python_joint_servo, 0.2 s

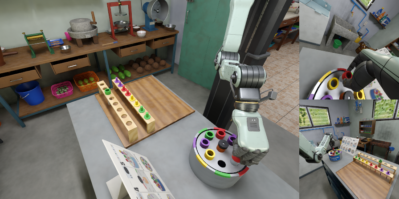R joints -49 18 96 8 -78 -14, 447 485 170, 2 -1 -100, 45 89 0, 15, tips 20 32 148, 20 79 150, 8 54 76, -14 52 67. Torso joints 817. Camera 840 594 648, -32 -69 -65, -90 43 0
arm.servo_j([-0.850, 0.323, 1.675, 0.134, -1.366, -0.242])
arm.gripper.move(0.015)
arm.move_thumb(0.020, 0.032, 0.148)
arm.move_index(0.020, 0.079, 0.150)
arm.move_middle(0.008, 0.054, 0.076)
arm.move_ring(-0.014, 0.052, 0.067)
torso.move(0.817)

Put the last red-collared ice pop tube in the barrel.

arm.servo_j([-0.851, 0.310, 1.652, 0.136, -1.324, -0.247])
arm.gripper.move(0.001)
arm.move_thumb(0.020, 0.041, 0.146)
arm.move_index(0.022, 0.070, 0.148)
arm.move_ring(-0.014, 0.051, 0.068)
